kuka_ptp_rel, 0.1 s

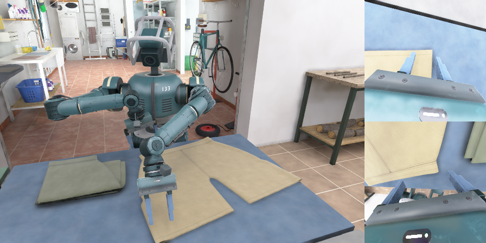R joints 93 29 -81 126 -76 85 -107, 286 -28 894, -13 18 -97, 39 -90 -22, 110. L joints 103 0 -126 48 -89 57 -112, 707 76 859, 55 15 -82, 27 -96 0, 49. Torso joints 265. Base. Camera 1235 132 1383, -92 1 -39, 1 100 1

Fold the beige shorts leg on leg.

R: PTP_REL {A1 1.84, A2 -1.85, A3 -1.83, A4 0.19, A5 -0.54, A6 0.20, A7 0.79}
L: PTP_REL {A1 0.05, A2 0.02, A3 0.01, A4 0.04, A5 0.01, A6 0.02, A7 0.00}
